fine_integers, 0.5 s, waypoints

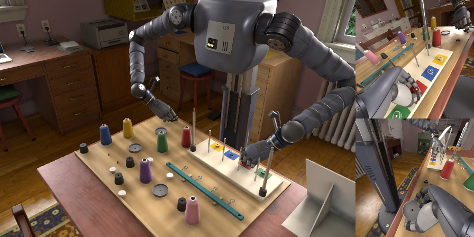R 161 -227 25, -55 7 -83, 12 99 0, 38, tips 16 9 124, 15 80 125, 7 43 74, -10 40 66, -21 39 60. L 244 250 44, -21 -27 -94, -80 60 1, 5, tips 15 -33 125, 16 -62 125, 7 -44 65, -10 -42 58, -22 -41 53. Base. Camera 1048 582 746, -65 -56 -52, -65 76 -1
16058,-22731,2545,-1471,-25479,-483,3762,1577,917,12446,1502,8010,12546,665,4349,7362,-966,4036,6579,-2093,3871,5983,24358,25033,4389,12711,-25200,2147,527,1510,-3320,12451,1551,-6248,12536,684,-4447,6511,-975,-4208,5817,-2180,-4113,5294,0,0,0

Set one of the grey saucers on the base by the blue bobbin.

16057,-22711,2527,-1467,-25484,-504,2106,1577,2427,12343,1603,6597,12342,666,4354,6913,-963,4036,6126,-2010,3928,5504,24360,25049,4291,12718,-25201,2144,1771,1544,-2275,12436,1560,-7079,12549,683,-4354,6721,-975,-4208,6017,-2130,-4013,5494,7,3,-3
